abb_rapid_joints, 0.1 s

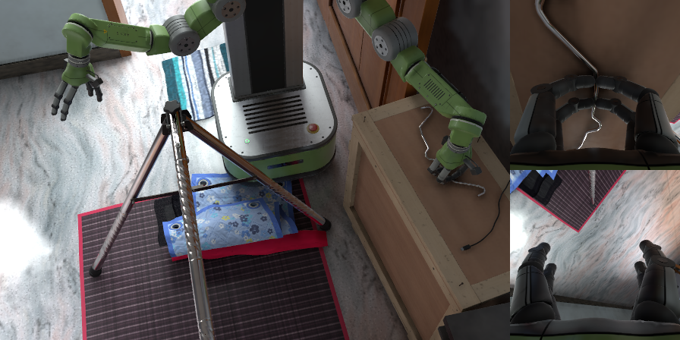R joints 77 -23 74 73 142 128 105, 216 -629 699, 22 -32 -92, 67 -64 38, 126, tips 18 -74 147, 18 74 147, -18 74 147, -18 -74 147. L joints 20 44 23 22 145 109 -126, 639 395 584, 0 0 -100, 33 -95 0, 0, tips 18 8 130, 18 -8 131, -18 -8 131, -18 8 131. Torso joints 438. Camera 1465 -229 2064, -55 5 -84, 19 98 -6
T_ROB_R: MoveAbsJ [77.2,-22.9,73.6,73.3,142.4,128.5,104.9], vmax, fine, tool0;
T_ROB_R: g_MoveTo 126.1;
T_ROB_R: Set_thumb [18.4,-73.8,146.7];
T_ROB_R: Set_index [18.4,73.7,146.7];
T_ROB_R: Set_middle [-18.4,73.7,146.7];
T_ROB_R: Set_ring [-18.4,-73.7,146.7];
T_ROB_L: MoveAbsJ [19.6,44.4,23.5,21.7,145.0,109.1,-125.6], vmax, fine, tool0;
T_ROB_L: g_MoveTo 0.2;
T_ROB_L: Set_thumb [18.4,8.1,130.2];
T_ROB_L: Set_index [18.4,-8.1,130.6];
T_ROB_L: Set_middle [-18.4,-8.2,130.5];
T_ROB_L: Set_ring [-18.4,8.3,130.6];
Set_torso [438.1];

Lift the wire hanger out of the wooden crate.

T_ROB_L: MoveAbsJ [19.5,44.0,25.4,21.6,143.9,111.2,-126.7], vmax, fine, tool0;
T_ROB_L: g_MoveTo 0.0;
T_ROB_L: Set_thumb [18.4,-0.9,124.2];
T_ROB_L: Set_index [18.4,7.3,121.0];
T_ROB_L: Set_middle [-18.4,7.3,120.0];
T_ROB_L: Set_ring [-18.4,-7.7,120.1];
